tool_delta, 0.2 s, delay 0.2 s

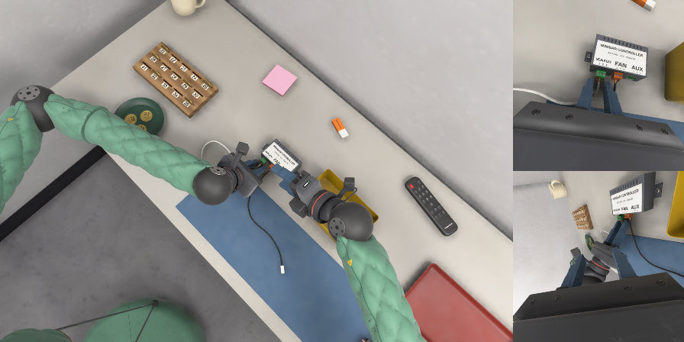R 52 854 265, -61 50 62, 35 87 -36, 50. L -4 991 337, 48 74 47, 70 0 -72, 19. Camera 1012, -1 95 31, 100 1 0

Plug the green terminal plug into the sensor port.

R500500500 L500500500500499500492
